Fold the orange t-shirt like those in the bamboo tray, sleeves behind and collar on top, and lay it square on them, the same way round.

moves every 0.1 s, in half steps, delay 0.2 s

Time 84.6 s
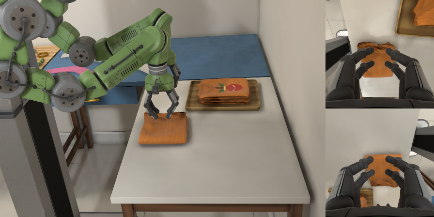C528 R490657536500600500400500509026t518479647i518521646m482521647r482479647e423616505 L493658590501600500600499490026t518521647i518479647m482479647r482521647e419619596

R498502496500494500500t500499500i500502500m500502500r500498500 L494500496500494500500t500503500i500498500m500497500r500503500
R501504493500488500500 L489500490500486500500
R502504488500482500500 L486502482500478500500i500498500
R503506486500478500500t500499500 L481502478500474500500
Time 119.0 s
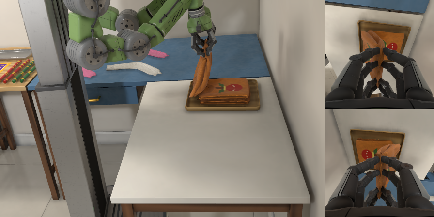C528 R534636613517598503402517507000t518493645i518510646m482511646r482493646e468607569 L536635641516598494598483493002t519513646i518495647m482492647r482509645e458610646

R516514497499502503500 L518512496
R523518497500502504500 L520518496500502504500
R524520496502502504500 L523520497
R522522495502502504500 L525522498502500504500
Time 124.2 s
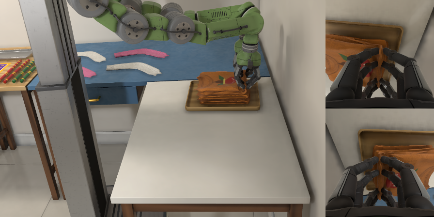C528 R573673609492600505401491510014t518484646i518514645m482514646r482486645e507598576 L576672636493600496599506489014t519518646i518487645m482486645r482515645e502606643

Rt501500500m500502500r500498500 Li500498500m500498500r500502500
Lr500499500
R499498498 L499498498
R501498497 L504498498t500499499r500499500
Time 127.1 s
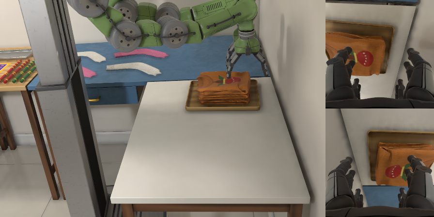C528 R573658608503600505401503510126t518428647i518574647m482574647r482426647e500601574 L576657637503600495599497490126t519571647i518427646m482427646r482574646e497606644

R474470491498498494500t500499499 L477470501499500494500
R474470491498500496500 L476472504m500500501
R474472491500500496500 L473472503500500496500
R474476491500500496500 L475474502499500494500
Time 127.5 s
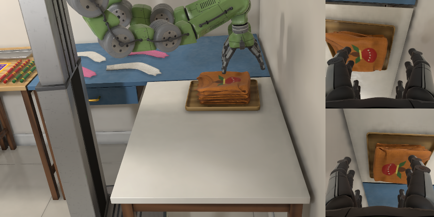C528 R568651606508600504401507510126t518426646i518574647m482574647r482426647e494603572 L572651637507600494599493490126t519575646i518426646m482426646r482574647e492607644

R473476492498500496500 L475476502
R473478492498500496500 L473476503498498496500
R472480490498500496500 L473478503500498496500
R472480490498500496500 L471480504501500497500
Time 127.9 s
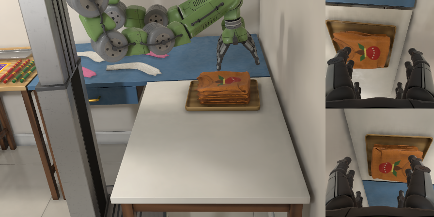C528 R563646605511599504401511510126t518426646i518574647m482574647r482426647e488605571 L566646638511599493599488491126t519575646i518426646m482426647r482574647e486608645

R470480491500500496500 L470480502499500498500
R470480491 L471482504498500496500
R467482490499500498500 L469482503500500496500
R467484490498500496500 L467482504
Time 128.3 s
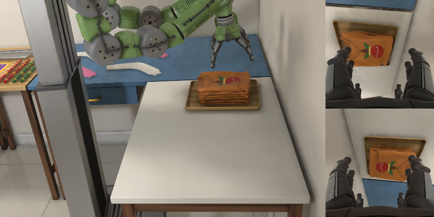C528 R557642603515599504401514510126t518426646i518574647m482574647r482426647e482606569 L560642639514599493598485491126t519574646i518426646m482426647r482574647e480608645

R469486489 L469486503501500497500
R472488490499500498500 L473488503
R477492493 L479492502499500498500
R484496494499500498500 L485494500
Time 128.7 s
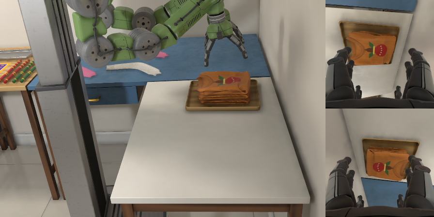C528 R550639601517598503402517509126t518426646i518574647m482574647r482426647e476607566 L554638640517598494598483491126t519574646i518426646m482426647r482574647e473609646

R492498497 L489496500
R496498500
hold
hold
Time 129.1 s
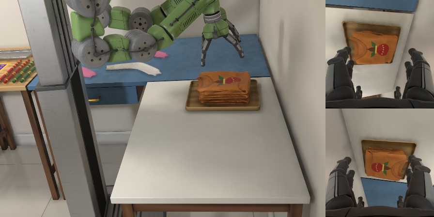C528 R548638601518598503402518509126t518426646i518574647m482574647r482426647e474607566 L552637640517598493598482491126t519574646i518426646m482426647r482574647e471609646

hold
hold
hold
hold
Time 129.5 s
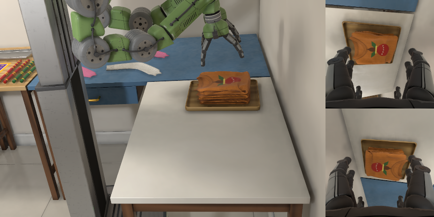C528 R548638601518598503402518509126t518426646i518574647m482574647r482426647e474607566 L552638640517598493598482491126t519574646i518426646m482426647r482574647e471609646

hold
hold
hold
hold
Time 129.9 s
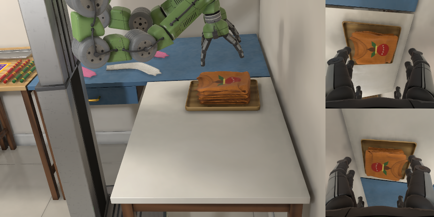C528 R548638601518598503402517509126t518426646i518574647m482574647r482426647e474607566 L552638640517598493598482491126t519574646i518426646m482426647r482574647e471609646

done
